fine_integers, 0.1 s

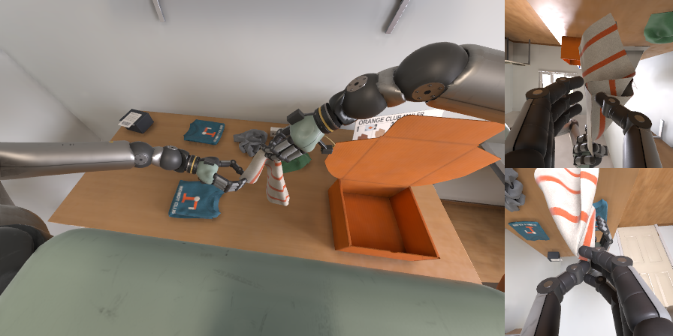R 417 -3 1202, -2 66 -75, -100 -1 1, 0, tips 0 -7 146, 23 -4 145, 0 9 149, -23 -3 145. L 398 84 1059, 1 -94 -35, 100 1 0, 16, tips 0 18 145, 23 -16 146, 0 -16 146, -23 -16 146. Base. Head 7 57. Camera 124 10 1564, 53 7 -84, 13 -99 0
41678,-328,120150,-18120,17938,6977,0,0,-716,14555,2303,-417,14466,0,948,14884,-2303,-271,14456,39810,8436,105896,14563,14720,-10160,1626,0,1785,14470,2303,-1598,14641,0,-1611,14646,-2303,-1626,14624,0,0,0,1288,9992

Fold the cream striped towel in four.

41685,-313,120154,-18124,17941,6972,0,0,388,13974,2303,-534,14405,0,-251,14387,-2303,-282,14458,39810,8429,105897,14563,14719,-10161,1196,0,1581,14498,2303,-1466,14633,0,-1479,14650,-2303,-1528,14626,-1,10,-4,1300,9983
